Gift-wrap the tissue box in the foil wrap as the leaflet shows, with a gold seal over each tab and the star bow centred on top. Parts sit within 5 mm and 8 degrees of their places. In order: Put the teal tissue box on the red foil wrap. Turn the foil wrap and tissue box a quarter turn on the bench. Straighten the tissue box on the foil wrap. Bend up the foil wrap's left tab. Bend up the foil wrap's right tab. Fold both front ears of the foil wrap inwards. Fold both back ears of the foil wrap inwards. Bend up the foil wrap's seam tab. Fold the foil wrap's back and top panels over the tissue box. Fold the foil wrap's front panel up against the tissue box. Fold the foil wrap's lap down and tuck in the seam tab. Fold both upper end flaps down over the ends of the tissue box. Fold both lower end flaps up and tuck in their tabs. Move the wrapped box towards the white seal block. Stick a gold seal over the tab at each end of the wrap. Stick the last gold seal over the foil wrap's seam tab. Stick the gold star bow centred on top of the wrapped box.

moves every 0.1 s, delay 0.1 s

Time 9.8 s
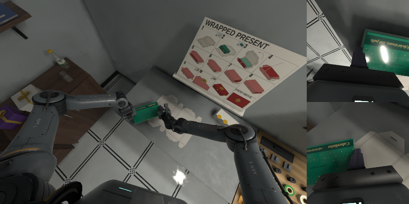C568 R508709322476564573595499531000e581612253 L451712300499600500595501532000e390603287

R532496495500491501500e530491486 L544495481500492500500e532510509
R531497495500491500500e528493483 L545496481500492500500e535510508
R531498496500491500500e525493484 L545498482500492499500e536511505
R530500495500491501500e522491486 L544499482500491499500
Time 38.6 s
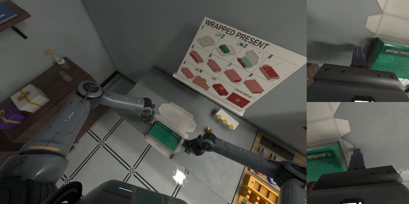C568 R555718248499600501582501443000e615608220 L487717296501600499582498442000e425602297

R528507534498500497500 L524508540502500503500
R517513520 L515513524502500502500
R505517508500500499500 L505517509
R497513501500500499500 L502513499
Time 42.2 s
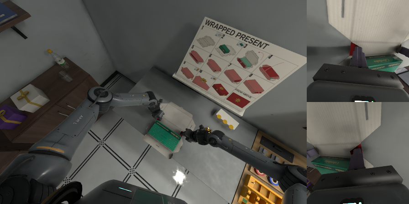C568 R550720270473594519577533446000e617607217 L510720299526595481577468445000e434608293

R496501503
hold
hold
hold
hold
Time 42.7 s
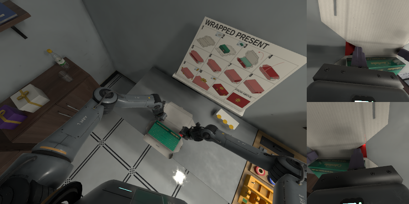C568 R549721272479597515579526444000e612609224 L512720298521597485579474444000e440607293

R504492496498500497500 L491492505501499502500
R509484494497502496500 L480483510503498504500
R517481500500511498500 L471474507502493498500
R522484506503522500500 L467470496500487491500
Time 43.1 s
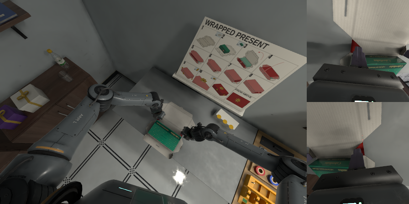C568 R551716271482597514578522441000e613607224 L506715300519597489581478445000e436605295

R519490513505526501500 L468476478499483487500
R514494523505527501500 L475485462498482486500
R508499533505527501500 L478490453498482486500e435508476
R502503541505527500500 L479492451499481485500e439509470
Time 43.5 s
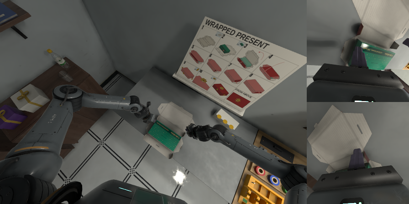C568 R559712278490596526549528417000e617605218 L493706289539592495586461467000e405603293

R499505543505527500500 L480494451499481485500
R499505543506528501500 L484495451498481484500
R501505543506528501500e477515521 L499499455498479483500
R500505543506527501500 L512504458499476482500
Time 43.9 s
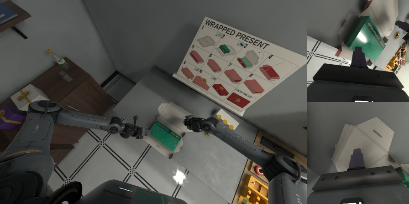C568 R559714297502593536511535407000e610612225 L486703268559581507581442493000e381608278

R501504544506527500500 L521507462499474480500
R501505542505527500500 L524511464499475480500
R500505542505527501500 L523519477500480485500
R500505541505526501500 L521527491501486490500
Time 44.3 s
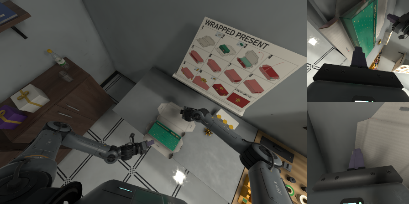C568 R559716317516590539472543414000e597619235 L495707252572563530559422521000e381626260

R500503533505520500500 L516527503501493494500
R499501522503514500500 L510522508e518511498
R500501511502507500500 L505513506
hold
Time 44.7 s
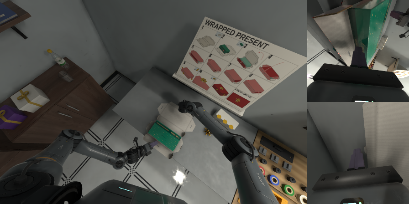C568 R559718329526589538449546427000e583623243 L501718253573557538551418526000e391637252

L501501499
hold
R500500501500500500500
hold
